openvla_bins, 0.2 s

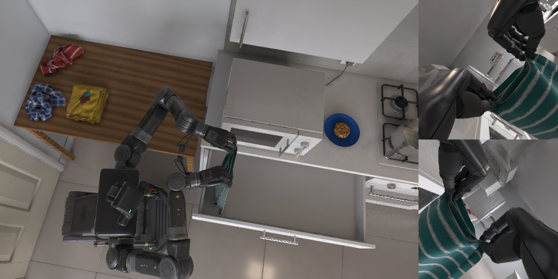R 74 156 1217, 65 33 69, 74 -51 -44, 0, tips 16 41 124, 23 53 127, 3 46 124, -13 47 122, -28 49 109. L 91 40 1259, 65 34 68, -62 -27 73, 0, tips 15 -44 125, 22 -54 127, 3 -50 126, -13 -47 122, -27 -49 109. Base. Camera 2441, 5 -34 -94

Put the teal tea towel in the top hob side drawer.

133 134 145 128 123 130 0 128 128 128 128 128 128 128 128 128 128 128 128 128 128 128 133 134 145 130 124 131 0 128 128 128 128 128 128 128 128 128 128 128 128 128 128 128 128 128 128
